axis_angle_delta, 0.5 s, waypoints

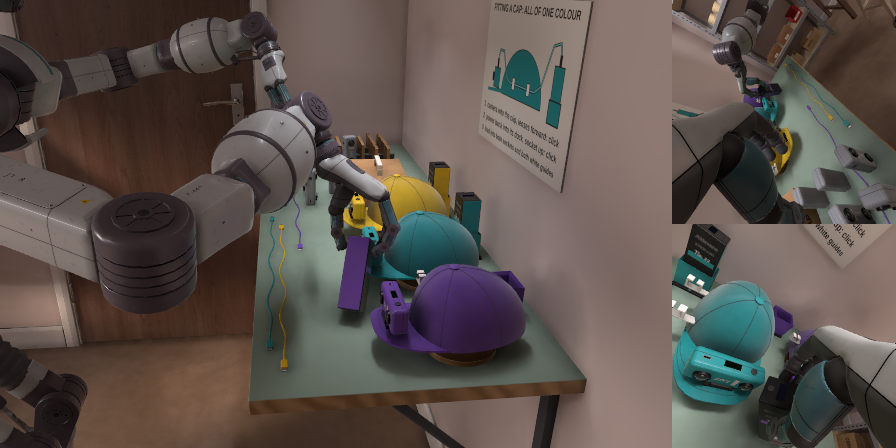R 805 -98 123, -6 -17 -98, 93 -36 1, 50, tips 21 23 153, 30 93 154, 6 93 154. L 688 484 245, 43 0 -90, -1 100 -1, 73, tips 21 -11 153, 30 -104 155, 6 -105 155. Base. Camera 669 -1065 573, 9 92 -39, 100 -9 0

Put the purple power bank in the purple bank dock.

right position: 0.0 0.0 0.0; gripper: 3.8; thumb: 0.0 0.6 0.0; index: 0.0 -0.7 0.0; middle: 0.0 -0.3 0.0
left gripper: 7.3; thumb: 0.0 0.0 0.0; index: 0.0 0.0 0.0; middle: 0.0 0.0 0.0
base: 0.0 0.0 0.0
